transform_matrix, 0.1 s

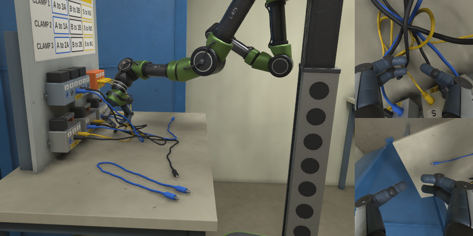R 400 -311 222, 34 2 -94, -3 100 1, 26, tips 0 -22 130, 12 21 130, -12 21 131. L 617 196 57, -3 1 -100, 42 91 0, 23, tips 0 20 129, 12 -21 131, -12 -19 130. Base. Camera 23 1288 405, 29 -92 -25, -95 -30 1
right matrix: -0.941 -0.031 0.337 0.400 -0.024 0.999 0.024 -0.311 -0.337 0.015 -0.941 0.222; gripper: 0.026; thumb: 0.000 -0.022 0.130; index: 0.012 0.021 0.130; middle: -0.012 0.021 0.131
left matrix: -0.906 0.422 -0.028 0.617 0.422 0.907 0.014 0.196 0.031 0.001 -1.000 0.057; gripper: 0.023; thumb: 0.000 0.020 0.129; index: 0.012 -0.021 0.131; middle: -0.012 -0.019 0.130
base: 0.000 0.000 0.000

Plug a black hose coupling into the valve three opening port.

right matrix: -0.941 -0.031 0.337 0.400 -0.025 0.999 0.023 -0.311 -0.338 0.014 -0.941 0.222; gripper: 0.025; middle: -0.012 0.021 0.130
left index: 0.012 -0.019 0.131
